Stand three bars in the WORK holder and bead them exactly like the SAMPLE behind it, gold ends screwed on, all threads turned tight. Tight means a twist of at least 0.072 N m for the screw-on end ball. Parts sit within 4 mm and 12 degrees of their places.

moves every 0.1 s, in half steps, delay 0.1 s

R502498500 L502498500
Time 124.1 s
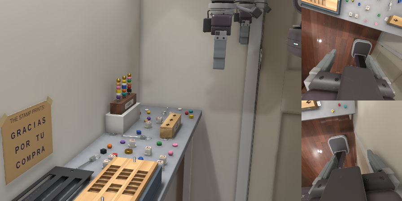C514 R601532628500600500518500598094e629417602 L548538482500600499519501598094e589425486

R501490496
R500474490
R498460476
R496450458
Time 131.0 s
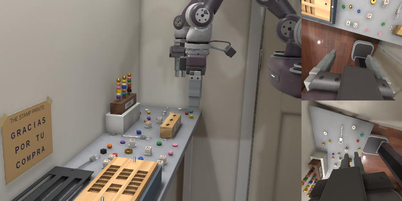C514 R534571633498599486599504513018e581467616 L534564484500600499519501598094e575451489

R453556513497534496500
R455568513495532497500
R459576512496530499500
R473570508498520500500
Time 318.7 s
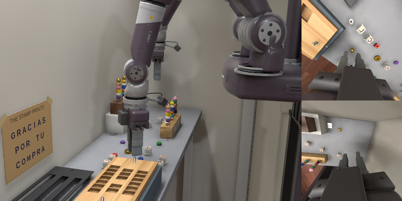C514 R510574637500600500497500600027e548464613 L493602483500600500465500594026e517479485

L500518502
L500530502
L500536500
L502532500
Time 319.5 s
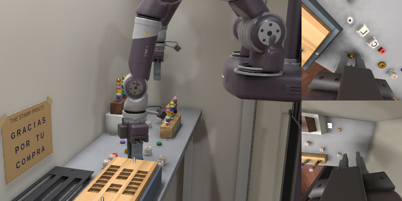C514 R510574637500600500497500600027e548464613 L493612483500600500465500594026e513488485

hold
L500498500502500500484
hold
L502500498500500500500
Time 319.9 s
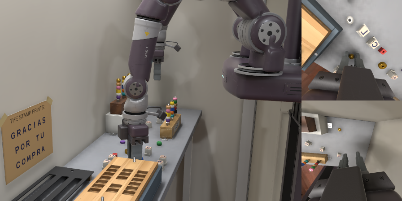C514 R510574637500600500497500600027e548464613 L492612483500600500465500594015e513488485

hold
hold
hold
L502480502
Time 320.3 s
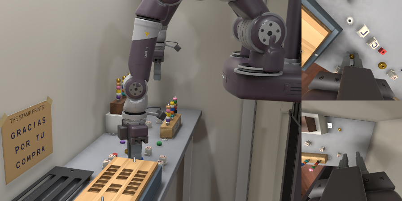C514 R510574637500600500497500600027e548464613 L492612483500600500465500594015e513488485

L505458503500498500500
L509432517500494500500
L513416532500488500500
L520416552500482498500
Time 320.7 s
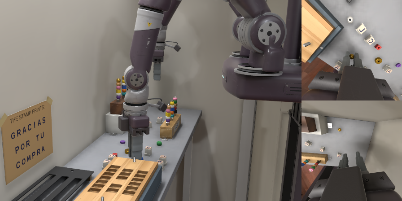C514 R510574637500600500497500600027e548464613 L493604485499600500463500593015e517480486

L525426567502476498500
L528436579502472498500
L532446586502470498500
L532456590502468498500
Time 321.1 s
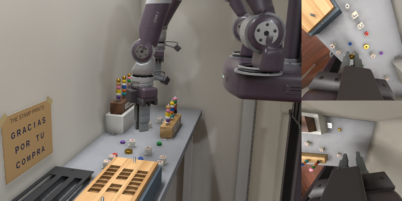C514 R510574637500600500497500600027e548464613 L498587498500600500447500585015e526466496

L532462592502468500500
L535466594502466500500
L537470595502466498500
L535474598502466498500
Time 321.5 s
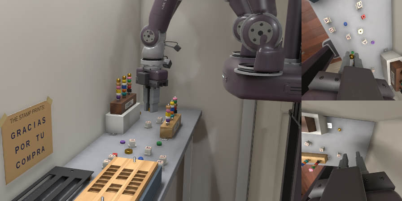C514 R510574637500600500497500600027e548464613 L504579518499600499428500569015e535460507

L535478598502466500500
L535482598502464500500
L537484597502464498500
L537488597502466498500
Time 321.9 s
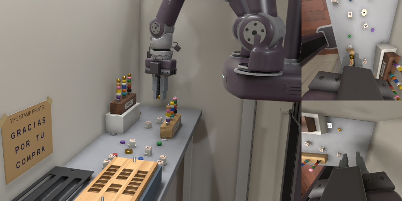C514 R510575637500600500497500600027e548464613 L511574540499600499412500548015e542458518

L535490598502466500500
L536492600502464500500
L537496597502464500500
L535500596502466500500
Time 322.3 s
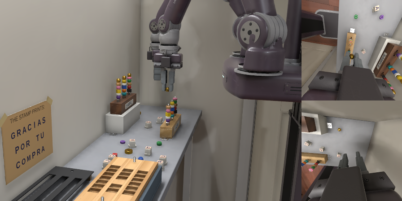C514 R510575637500600500497500600027e548464613 L520572564500600499402500520015e548461531

L534504590504468499500
L527506571504474499500
L520508550502482500500
L513508530502488500500
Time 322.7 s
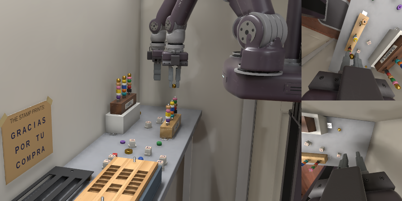C514 R510575637500600500497500600027e548464613 L525573582500600500400500499015e550466540

L506508515502492500500
L503506508
L502508502
L502506500
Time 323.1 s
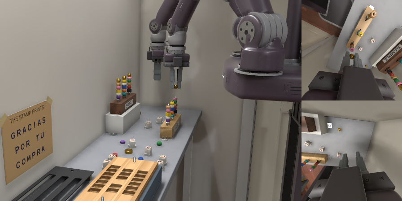C514 R510575637500600500497500600027e548464613 L526575586500600500400500494015e550468542

L502504498
L502502498
L502502498
hold
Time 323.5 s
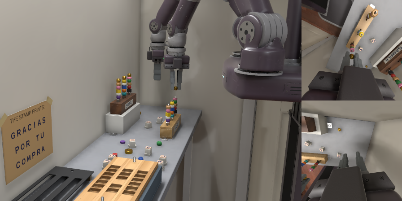C514 R510575637500600500497500600027e548464613 L527576586500600500400500494015e550469542

hold
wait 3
L501498496
hold
hold
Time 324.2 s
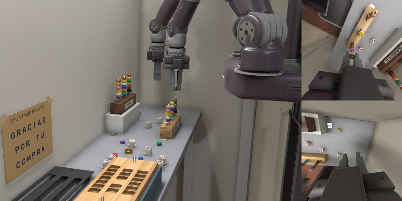C514 R510575637500600500497500600027e548464613 L527576586500600500400500494015e550469542

hold
L502508498
L501520496
L501526496
L500524498
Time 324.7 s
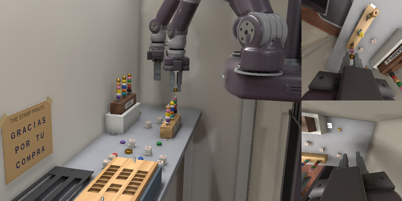C514 R510575637500600500497500600027e548464613 L527579585500600500400500494015e549470543

L500516500
L502510498
L502504498
hold
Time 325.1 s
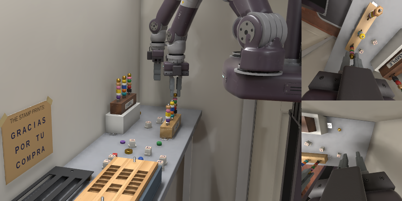C514 R510575637500600500497500600027e548464613 L526583585500600500400500494015e549473545

hold
L502498498500548502500
L504498497500598502500
L504500497502616500500
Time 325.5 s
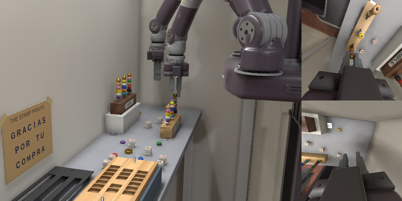C514 R510575637500600500497500600027e548464613 L526583585500600500402500520015e549473545

L504500497502616500500
L504498497500616500500
L504498497500616500500
L503500495502616500500
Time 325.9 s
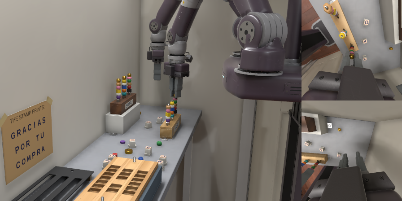C514 R510575637500600500497500600027e548464613 L527583585500600500453500589015e549473545

L501500496502616500500
L501498496500616500500
L501498496500616500500
L501500496502616502500
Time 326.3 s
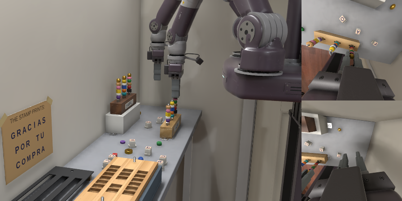C514 R510575637500600500497500600027e548464613 L527583585501600500529499596015e549473545

L501500496502616502500
L501498496500616500500
L502498498500618500500
L500500498502618500500
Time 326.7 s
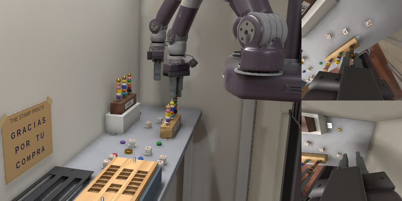C514 R510575637500600500497500600027e548464613 L527583585501600500592500538015e549473544

L500500498502616500500
L500498498502616500500
L500498498502616500500
L500500498502616502500
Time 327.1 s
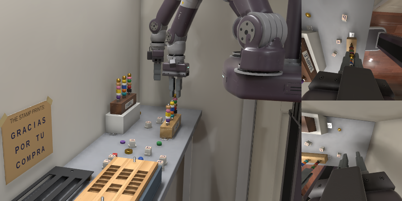C514 R510575637500600500497500600027e548464613 L526583585501600500588499452015e548473545

L502500498502616502500
L502498498502616502500
L502498500502618500500
L500498500500618500500
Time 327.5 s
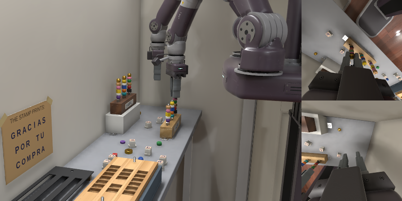C514 R510575637500600500497500600027e548464613 L526583585500600500518500402015e548473544

L500500500502608502500
L502498500502566502500
L502498498502522500500
hold
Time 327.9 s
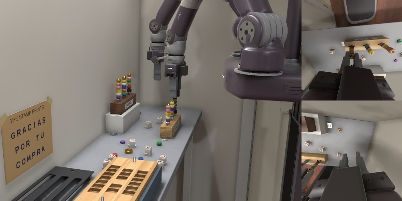C514 R510575637500600500497500600027e548464613 L526583585500600500447499415015e549474545

L502498498500500500500
hold
hold
L502498498500452500510
